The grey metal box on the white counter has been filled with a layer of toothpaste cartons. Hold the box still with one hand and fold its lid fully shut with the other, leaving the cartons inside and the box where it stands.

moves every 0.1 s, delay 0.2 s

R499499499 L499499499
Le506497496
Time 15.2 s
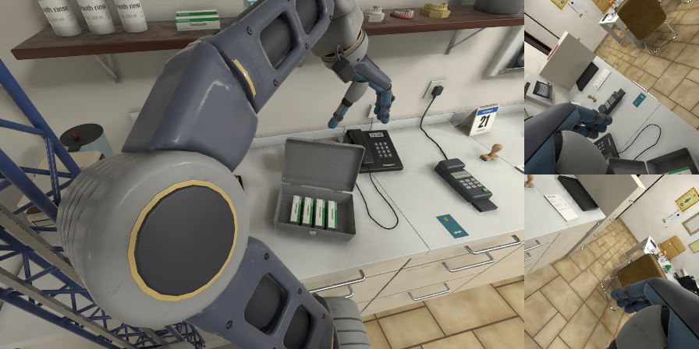C545 R643565261500600500598500520081t513490603i518589604m503590605r489590602e549524209 L542559344500600500402500479081t513510603i518411604m503411605r489410602e480535273

Le515491490
Le521488487
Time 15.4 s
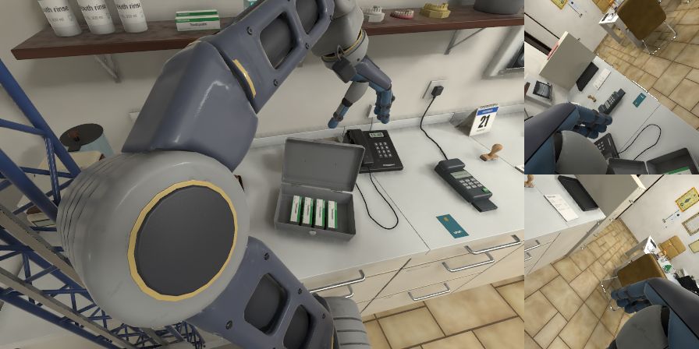C545 R643565261500600500598500520081t513490603i518589604m503590605r489590602e550524209 L542559344500600500402500480081t513510603i518411604m503411605r489410602e481535272

Le523489487
Le524490489
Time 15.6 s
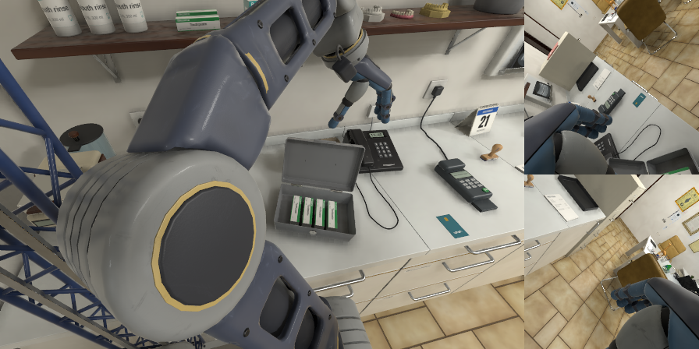C545 R643565261500600500598500520081t513490603i518589604m503590605r489590602e549524209 L542559344500600500402500479081t513510603i518411604m503411605r489410602e485532270

R499499500 Le524491490
Le524491491
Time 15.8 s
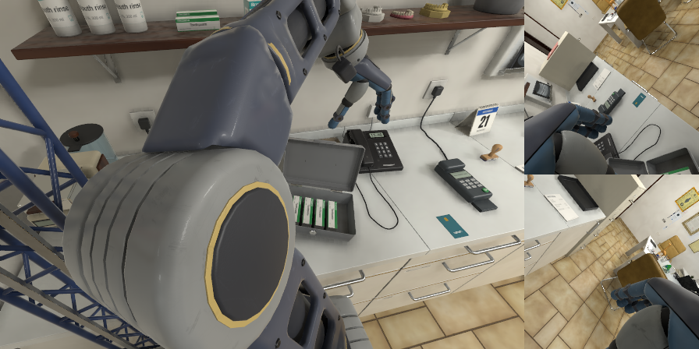C545 R643565261500600500598500520081t513490603i518589604m503590605r489590602e549524209 L542559344500600500402500479081t513510603i518411604m503411605r489410602e490530267

Le524492493
Le523493494
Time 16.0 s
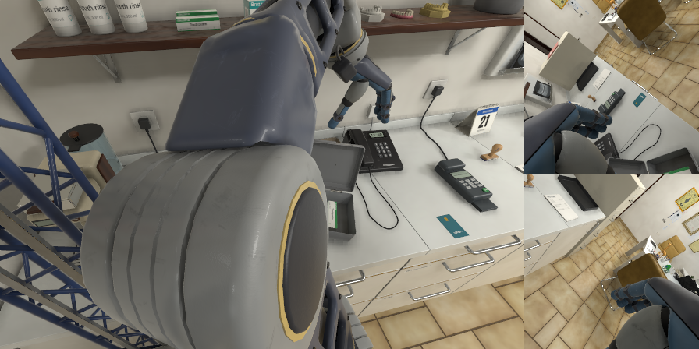C545 R643565261500600500598500520081t513490603i518589604m503590605r489590602e550524209 L542559344500600500402500479081t513510603i518411604m503411605r489410602e495528265

Le521494495
Le520495496
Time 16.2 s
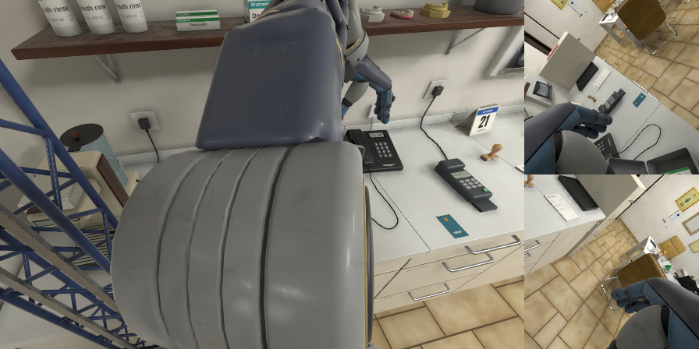C545 R643565261500600500598500520081t513490603i518589604m503590605r489590602e550524209 L542559344500600500402500479081t513510603i518411604m503411605r489410602e500527264

Le519496497
Le518497498
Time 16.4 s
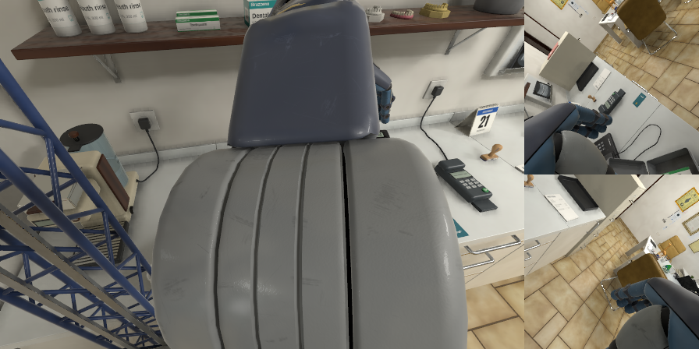C545 R643565261500600500598500520081t513490603i518589604m503590605r489590602e550524209 L542559344500600500402500480081t513510603i518411604m503411605r489410602e505526263

Le516497499
Le515498499
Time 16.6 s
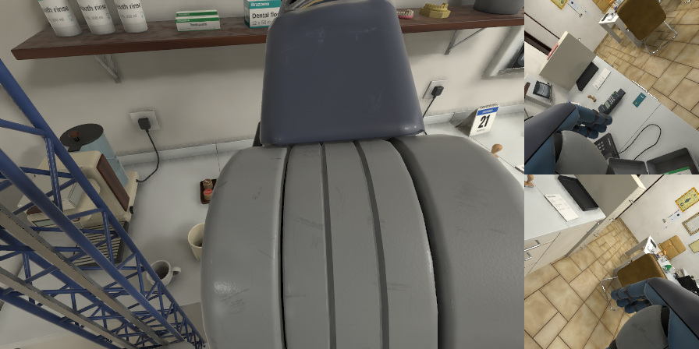C545 R643565261500600500598500520081t513490603i518589604m503590605r489590602e550524209 L542559344500600500402500479081t513510603i518411604m503411605r489410602e509525262

Le514498499
Le513498500
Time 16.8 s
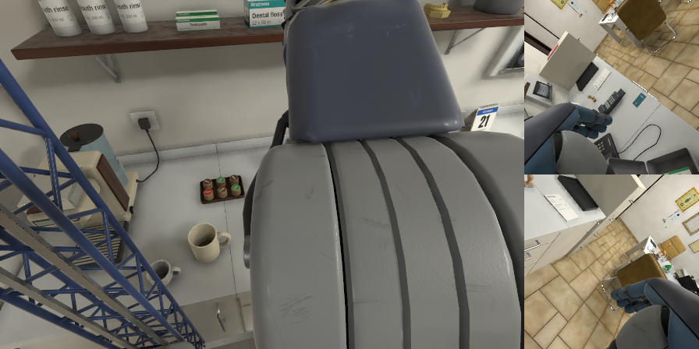C545 R643565261500600500598500520081t513490603i518589604m503590605r489590602e550524209 L542559344500600500402500479081t513510603i518411604m503411605r489410602e512524262

Le512498500
Le511499500
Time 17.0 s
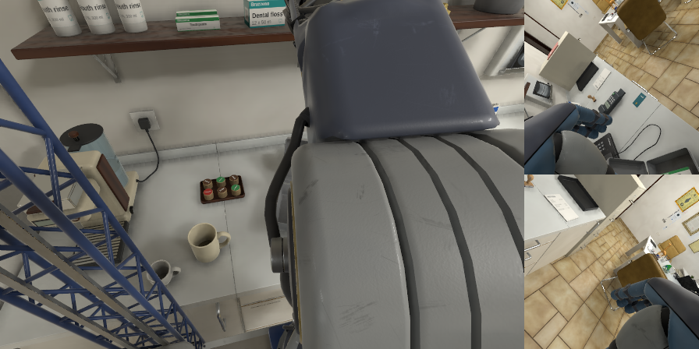C545 R643565261500600500598500520081t513490603i518589604m503590605r489590602e550524209 L542559344500600500402500480081t513510603i518411604m503411605r489410602e515524262

Le511499501
hold
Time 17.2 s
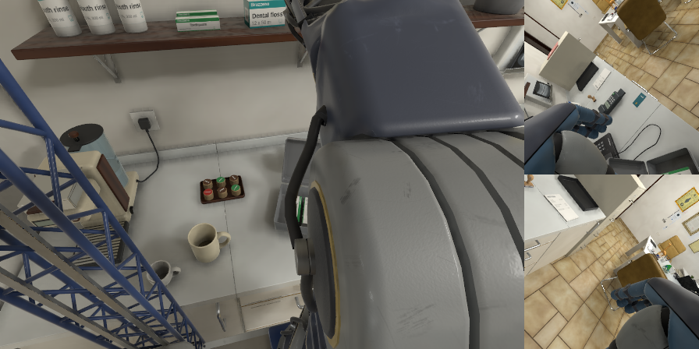C545 R643565261500600500598500520081t513490603i518589604m503590605r489590602e550524209 L542559344500600500402500479081t513510603i518411604m503411605r489410602e517524262

R496500503500499500500t500507501i500492501m500492500r500492500 L497502500500499499500t500498500i500501500m500501500r500501500e508500501
R490502513501496499500t500512501i500488501m500488500r500488500 L493507502499496498500t500493502i500504501m500502500e507500500
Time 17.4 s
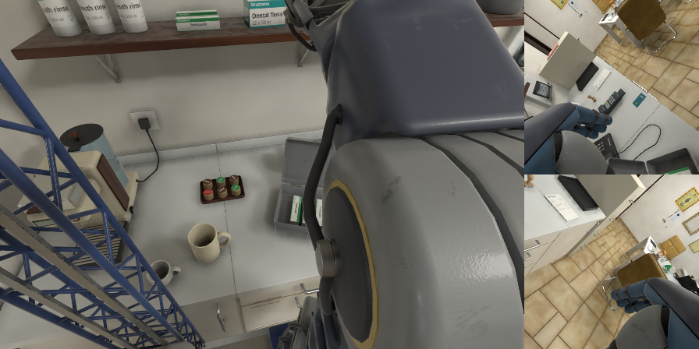C545 R643565261500600500598500520081t513490603i518589604m503590605r489590602e549524209 L542559344500600500402500479081t513510603i518411604m503411605r489410602e519524262

R484505524501494499500t500513501i500487500m500488500r500489500 L488513504498492496500t500499500i500501500r500502500
R478507534502491498500t500505500i500499500m500499500 L485519504497489495500t500502500i500499500m500501500r500501500
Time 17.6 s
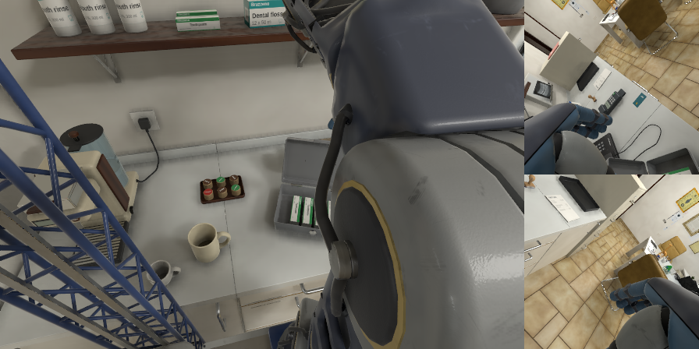C545 R641566263500600500597500523073t513496605i518581606m503582605r489582602e549524209 L541560344501600499403501477081t513508604i518413605m503411605r489411602e520523262

R473509541502489498500t500514500i500493500m500496500r500494500 L482523505496487494500
R472510544502488498500t500503500i500499500m500498500 L481524506496487493500
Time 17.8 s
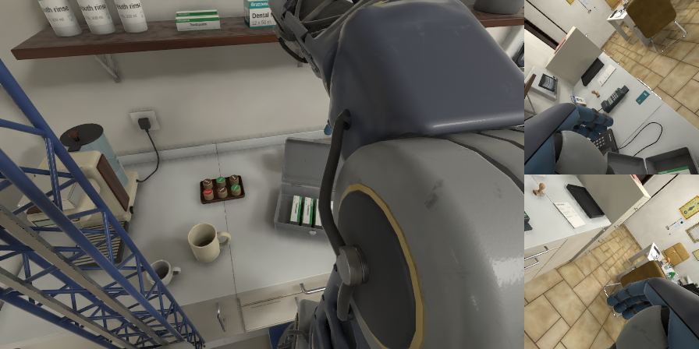C545 R637567271501600501596499529062t513502605i518576605m503578605r490577602e548524210 L539564345505600497405504469081t513508604i518413605m503412605r490412602e520523261

R472510544503488498500t501517499i500489500m500493500 L481524506496487493500
R472510544503488498500t500499500i500500499m500499500 L482525505496486494500m500499500
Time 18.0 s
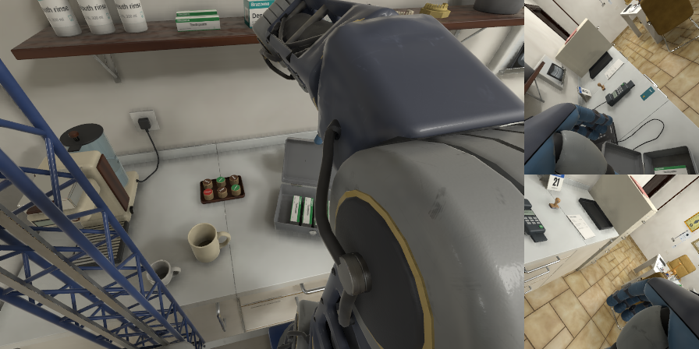C545 R630570283503600503592496540054t513509605i518573605m503576605r490574602e548524211 L534571347512599494410509457081t513509604i518412605m503412605r490412602e520523262

R472510543502489499500t500496500i500501500m500498500 L482525505496486494500
R473511543502489499500m500499500 L482525505496486493500
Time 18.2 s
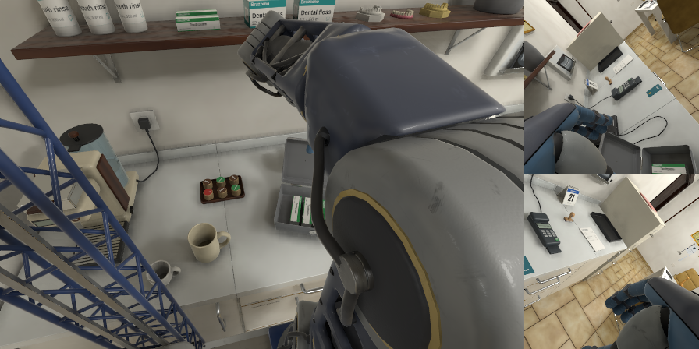C545 R625572290504600505589494545045t513514605i518569605m503574605r490573602e548524212 L531575348516598493414511450081t513509604i518412605m503412605r490412602e520523263

R472510544503488498500i500501500 L482525505497486493500
R472510544503488498500 L482525505497487494500
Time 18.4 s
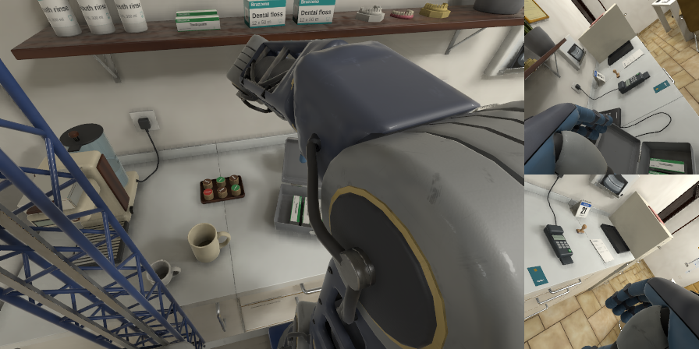C545 R619575302504600507584493554053t513507605i518573605m503573605r490573602e550524215 L527582349524597492422514439081t513509604i518412605m503411605r490412602e520523265

R473510543503488498500 L482525505496487494500
R473511543502488498500 L483525505496486494500
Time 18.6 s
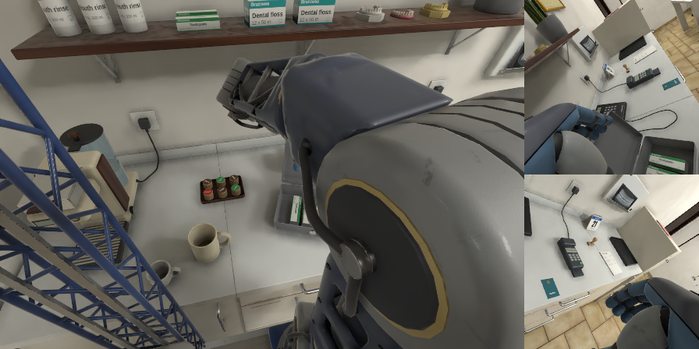C545 R613577312505599510578490562054t513507605i518573605m503573605r490573602e552525218 L524588350529595492429516431081t513510604i518412605m503411605r490412602e520523267

R473511543502489498500 L483525505496486493500
R472511543503489498500 L483525505496486493500
